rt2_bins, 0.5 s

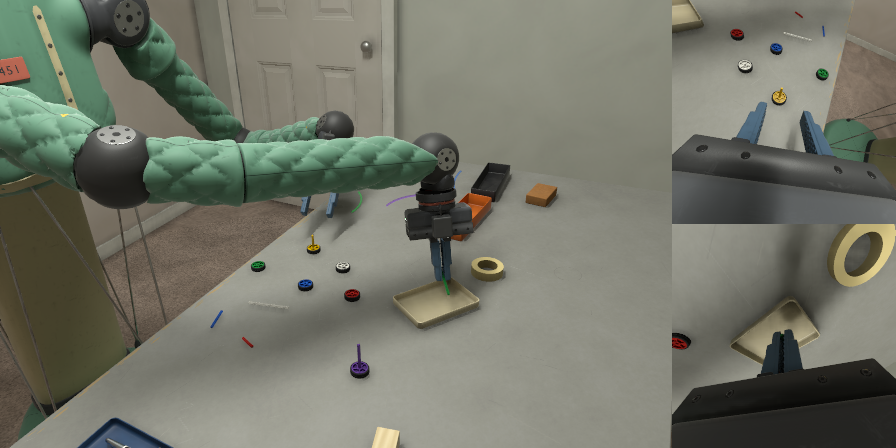R 911 266 829, 21 -17 -96, 78 63 6, 4. L 581 320 847, 27 -74 -62, -94 -34 0, 48. Camera 1267 -482 1376, -55 69 -47, 80 60 -6

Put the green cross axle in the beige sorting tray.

0 128 127 128 128 128 128 255 132 125 121 126 127 132 144
